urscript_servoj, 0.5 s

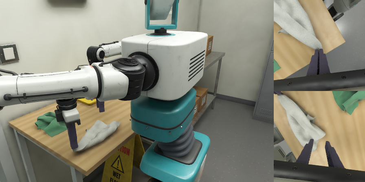R joints 87 11 -88 104 87 -92 37, 363 18 106, 0 0 -100, 82 -57 0, 39. L joints 101 62 -116 136 82 -75 -45, 311 236 53, 0 0 -100, -88 47 0, 2. Torso joints 397. Base. Camera -230 632 536, 49 -78 -38, -85 -53 -1
servoj([1.5134, 0.1961, -1.5334, 1.8201, 1.5196, -1.6108, 0.6536]) # right
rq_move(177) # right
servoj([1.7657, 1.0885, -2.0319, 2.3685, 1.4249, -1.3031, -0.7778]) # left
rq_move(251) # left
set_torso([0.397])
set_base([0.000, 0.000, 0.0000])

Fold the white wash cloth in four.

servoj([1.4774, 0.2040, -1.5702, 1.8304, 1.4756, -1.5763, 0.3443]) # right
servoj([1.7655, 1.0883, -2.0320, 2.3684, 1.4248, -1.3032, -0.7790]) # left
rq_move(255) # left
